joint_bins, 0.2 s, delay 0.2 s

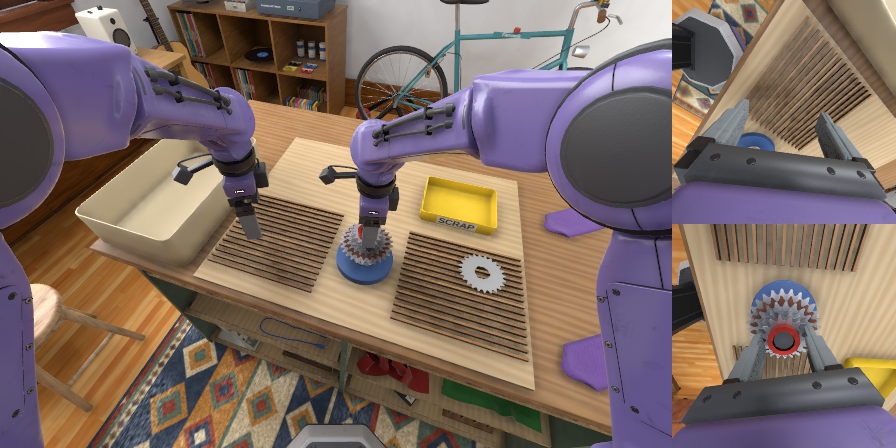R joints 143 -11 19 91 12 -59 134, 518 -70 948, 0 0 -100, 100 -7 0, 56. L joints 150 -11 4 95 27 -64 -58, 528 169 989, 0 0 -100, 98 20 0, 94. Torso joints 714. Base. Head 0 50. Camera 127 0 1432, 64 0 -77, 0 -100 0

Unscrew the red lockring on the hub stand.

128 128 128 128 128 128 128 67 128 128 128 128 128 128 128 255 128 128 128 128 128 128
